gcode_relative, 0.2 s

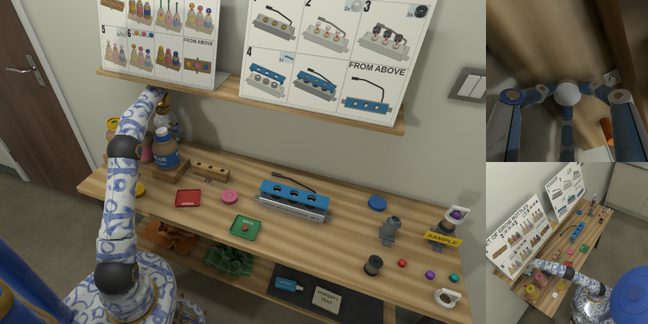R 608 177 18, 1 1 -100, -50 87 1, 36, tips 0 -28 146, 24 14 146, -20 12 146. Base. Camera -172 -458 747, 70 27 -66, 36 -93 0

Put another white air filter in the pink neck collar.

G91 G1 X-2.2 Y-2.9 Z4.2 A4.0 B-0.7 C0.0 S21.4
